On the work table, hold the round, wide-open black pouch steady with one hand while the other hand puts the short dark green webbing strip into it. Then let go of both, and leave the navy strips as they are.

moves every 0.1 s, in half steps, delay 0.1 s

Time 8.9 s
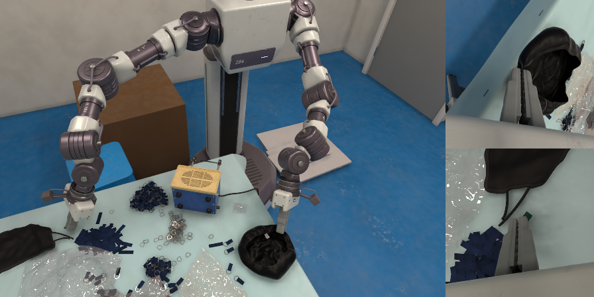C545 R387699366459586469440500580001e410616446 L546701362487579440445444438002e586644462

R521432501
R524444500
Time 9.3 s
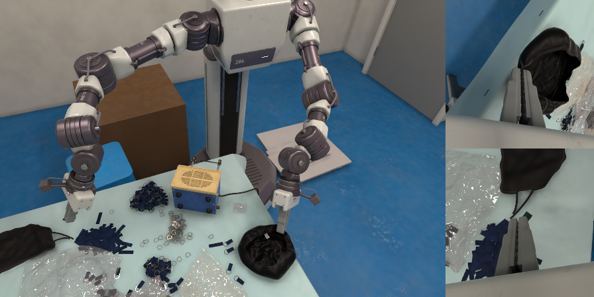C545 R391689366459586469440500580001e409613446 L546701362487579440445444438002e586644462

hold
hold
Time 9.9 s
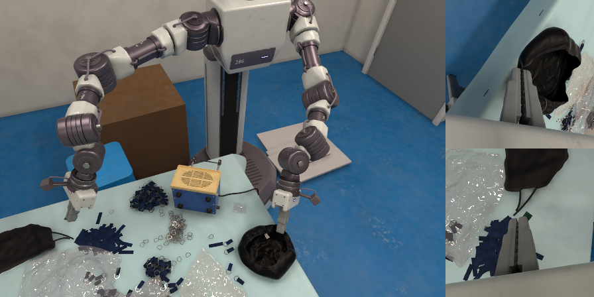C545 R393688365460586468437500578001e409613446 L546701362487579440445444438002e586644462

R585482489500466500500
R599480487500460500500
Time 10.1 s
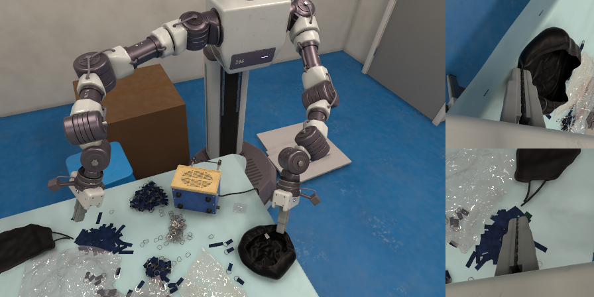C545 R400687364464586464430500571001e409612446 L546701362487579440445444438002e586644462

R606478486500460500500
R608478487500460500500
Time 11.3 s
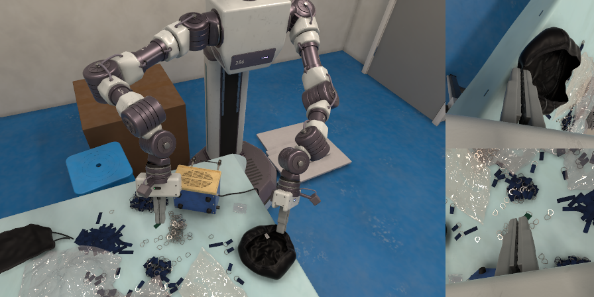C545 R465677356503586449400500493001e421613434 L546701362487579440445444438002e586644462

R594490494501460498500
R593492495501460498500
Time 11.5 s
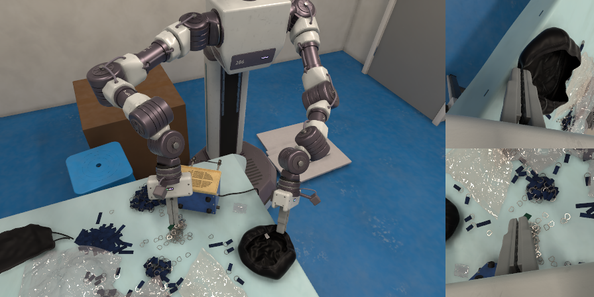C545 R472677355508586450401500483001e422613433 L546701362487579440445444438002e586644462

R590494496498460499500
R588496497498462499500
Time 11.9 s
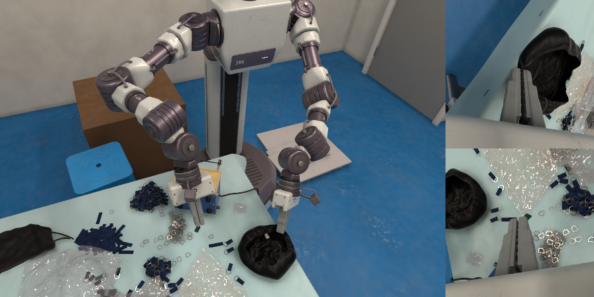C545 R490676354522586454410500457001e429614428 L546701362487579440445444438002e586644462

R595498496500460500500
R597498497500460500500
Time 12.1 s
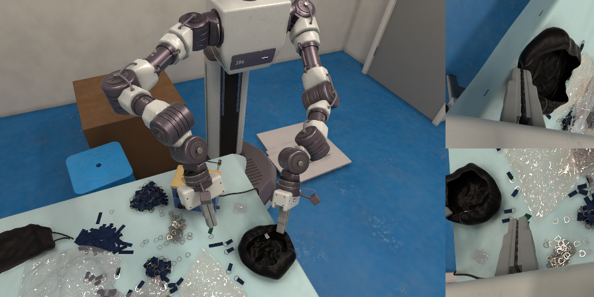C545 R501676353529586459419500442001e437614424 L546701362487579440445444438002e586644462

R598498498500460500500
R597500497498460499500
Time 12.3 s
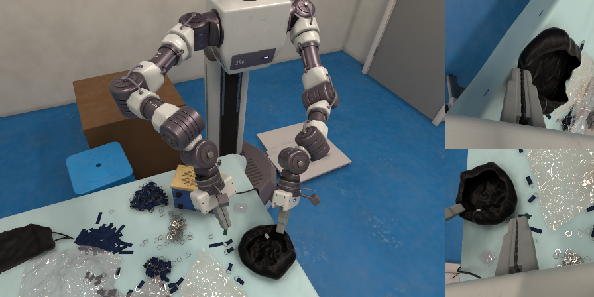C545 R509676352534586462425500434001e440614422 L546701362487579440445444438002e586644462

R595504496498460499500
R588516497500464500500
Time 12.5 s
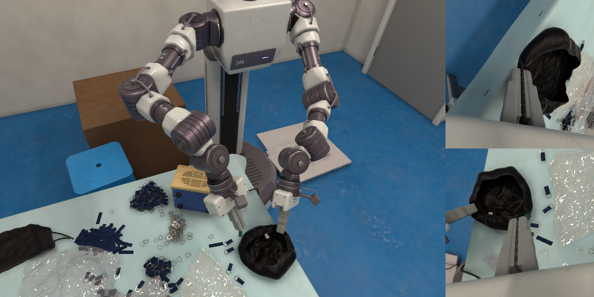C545 R518677352539586467435500424001e447614419 L546701362487579440445444438002e586644462

R579532497500468500500
R563560492500480500500
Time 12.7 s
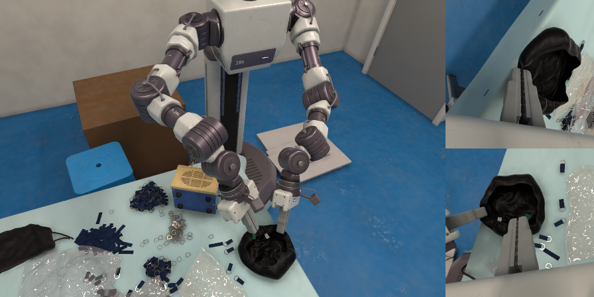C545 R529680351543586473447500415001e458614416 L546701362487579440445444438002e586644462

R549580490
R531580490
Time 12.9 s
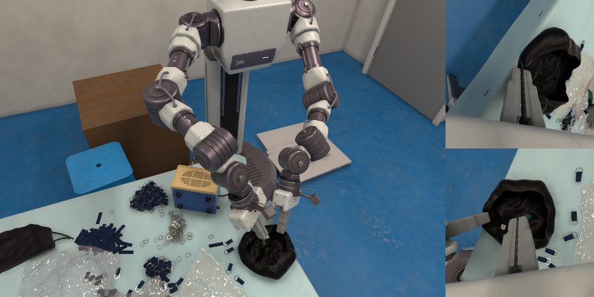C545 R534688350544586476451500413001e465618415 L546701362487579440445444438002e586644462

R519566493
R511550496
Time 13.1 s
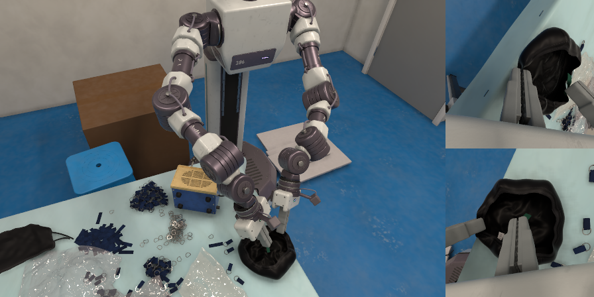C545 R536695349544586475451500413001e469621415 L546701362487579440445444438002e586644462

R509538500498500499500
R506520501
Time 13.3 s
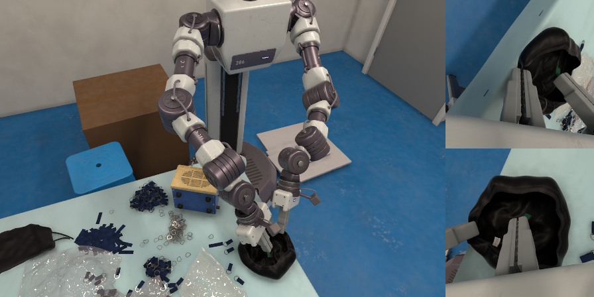C545 R537698348544586475451500413001e471622415 L546701362487579440445444438002e586644462

hold
hold
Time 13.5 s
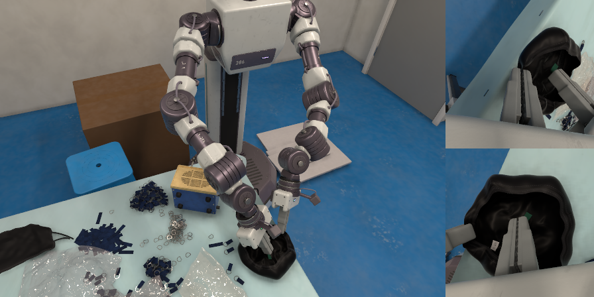C545 R538700348545586475451500413001e472624416 L546701362487579440445444438002e586644462

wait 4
R498498504
hold
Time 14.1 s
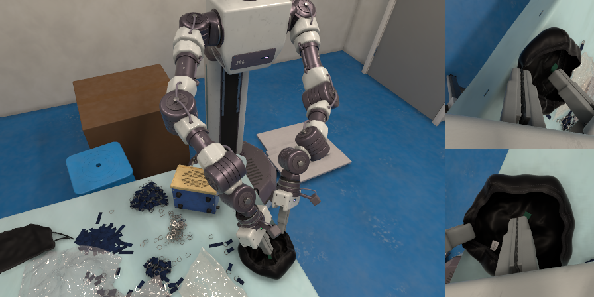C545 R537700348544586475451500413001e472624416 L546701362487579440445444438002e586644462

hold
hold
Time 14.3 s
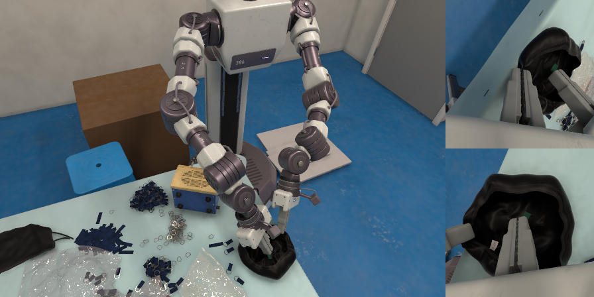C545 R537700348544586475451500413001e472624416 L546701362487579440445444438002e586644462

R500498504500500500521
hold
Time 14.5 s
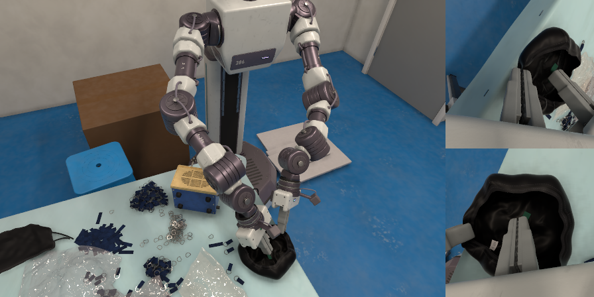C545 R537701348544586475451500413004e472624416 L546701362487579440445444438002e586644462

hold
hold
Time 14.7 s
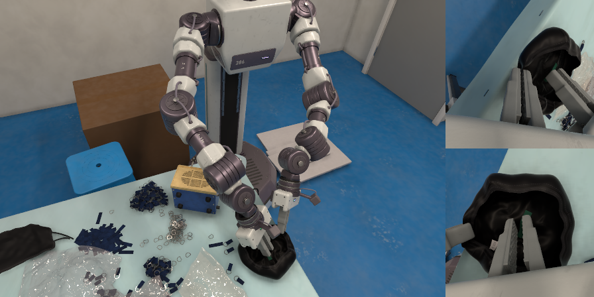C545 R537701348544586475451500413015e472624416 L546701362487579440445444438002e586644462

hold
hold
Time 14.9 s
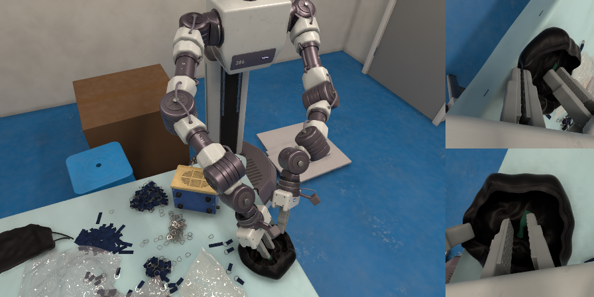C545 R537701348545586475451500413022e472624416 L546701362487579440445444438002e586644462

R499486506
R494470508
R483446512 L501496503500500500510
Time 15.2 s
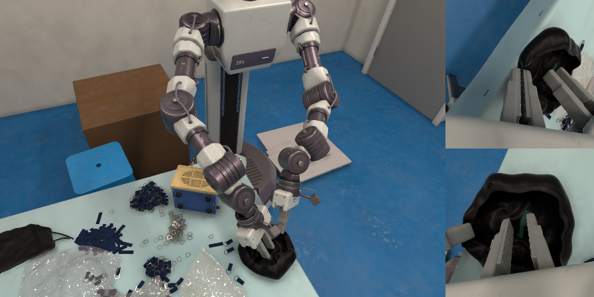C545 R537699348544586475451500413022e470623416 L546702362487579440445444438002e586644462

R475426519500500500503 L500492504500500500508
R465412523498500499518 L500488504500500500518
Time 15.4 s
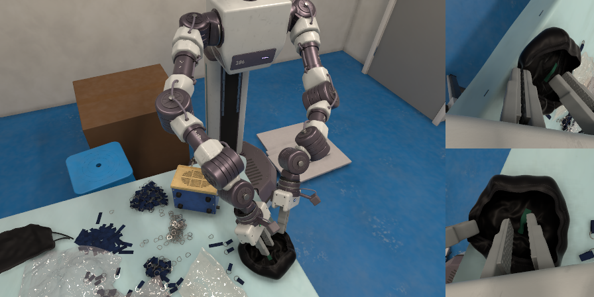C545 R535694349544586475451500413022e465620416 L546701362487579440445444438006e586644462

R458408529497500496500 L503484504
R452414531498500495527 L503474504498500499530
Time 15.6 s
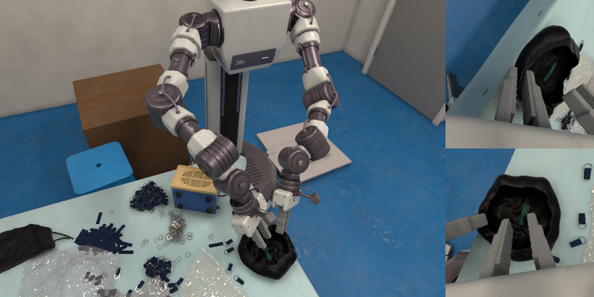C545 R532687351545586474450500413027e461618416 L546701362487579440445444438012e586644462

R451420532498500495500 L502462505
R457432530500498496516 L503444512499500502525
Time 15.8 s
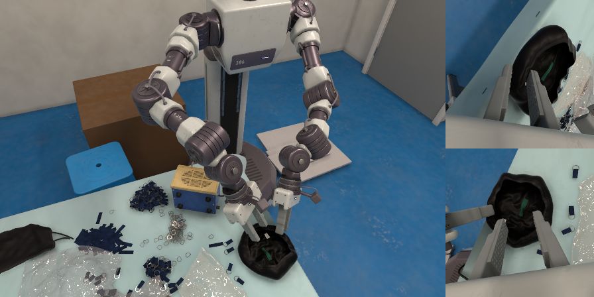C545 R528679353546585473450499413044e453615417 L546699362487579440444444438028e587643462

R467448524499498497500 L505424522497500501500
R480468515 L508414535495500502512
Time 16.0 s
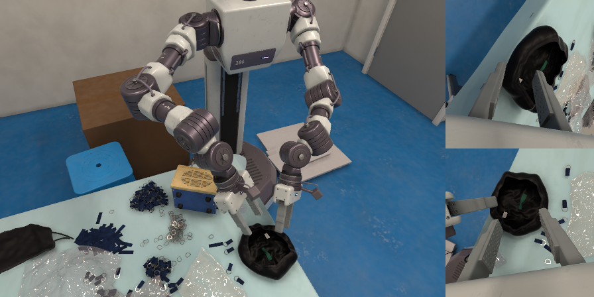C545 R523672356547584472450500413060e447613419 L546694363487579440445444439046e588642462

R494484508 L510414545495500502500e523506507
R502494505501500498500 L510428545495500502500
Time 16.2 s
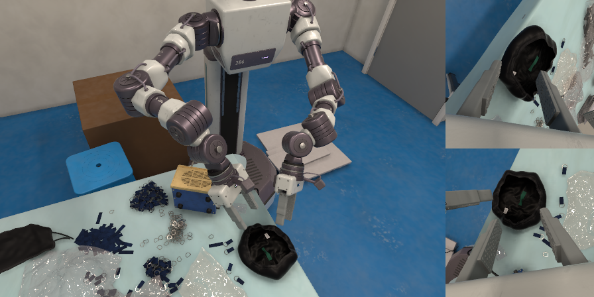C545 R520668358548583472451499413060e444611420 L547685366487577438445442440058e592642462

L508448535
L505466522
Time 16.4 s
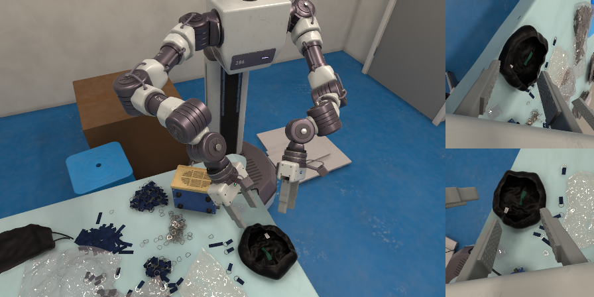C545 R520668358548583473451500413060e444611420 L548678370486576436445441441058e594643463

L501482512500500500500
L499494506500500500503
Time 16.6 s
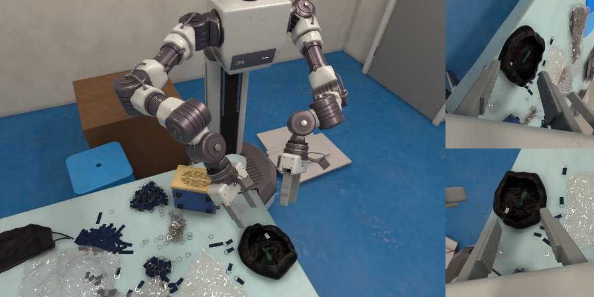C545 R520668358549583473451500413060e443611420 L548674373486576436445440441058e594643463

L500500504500500500503
R501498503
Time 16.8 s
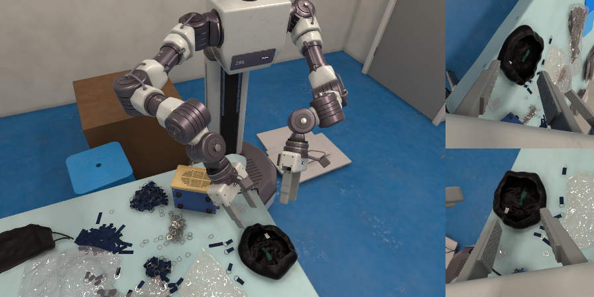C545 R520668358549583473451500413060e443611420 L548673373487575436445440441058e594643463

hold
hold
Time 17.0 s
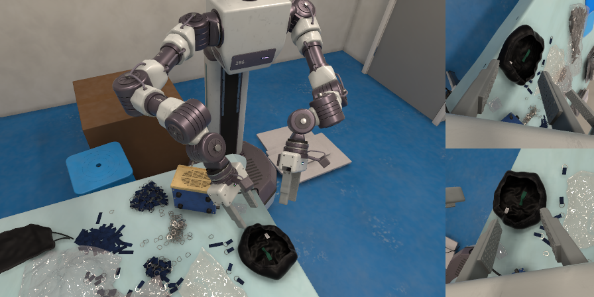C545 R520668358549583473451500413060e443611420 L548674373487576436445440441061e594643463

hold
hold
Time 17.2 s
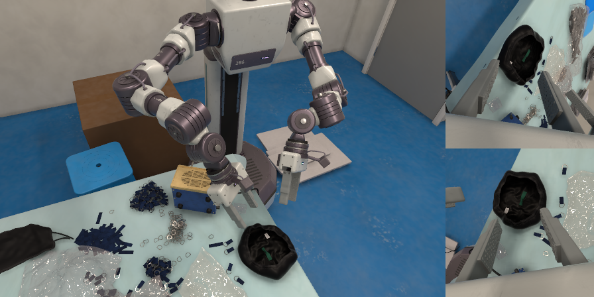C545 R520668358549583473451500413060e443611420 L548674373487576436445440441061e594643463

hold
hold
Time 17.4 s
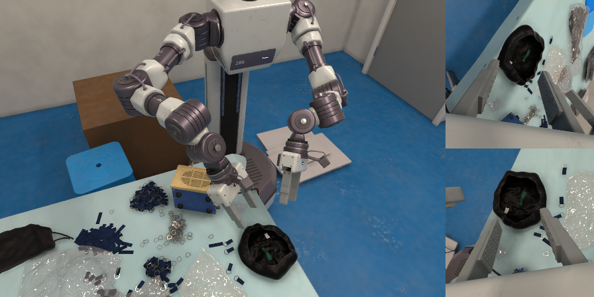C545 R520668358549583473451500413060e443611420 L548674373487576436445440441061e594643463

hold
hold
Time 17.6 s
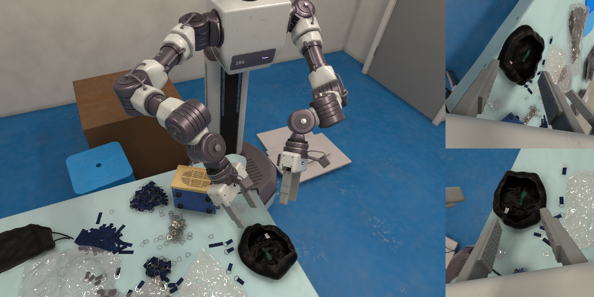C545 R520668358549583473451500413060e443611420 L548674373487576436445440441061e594643463

done
